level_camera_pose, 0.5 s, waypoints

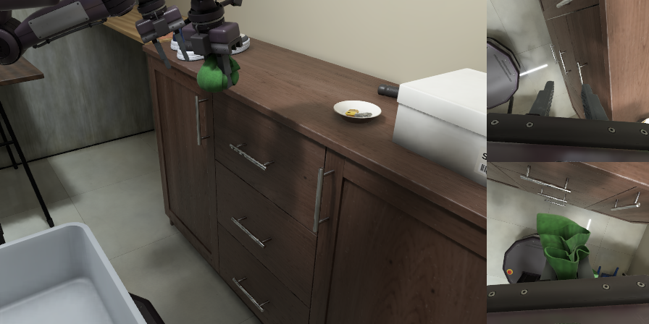R -47 284 870, 17 98 12, 82 -7 -57, 18. L -173 298 1091, 33 94 8, 91 -34 23, 40. Base. Camera 1256, 0 48 88, 100 0 0
R488571467517598512582493443018 L457574523533594508591466523040 B500500500

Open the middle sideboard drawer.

R488571468517598512581493442010 B491500492
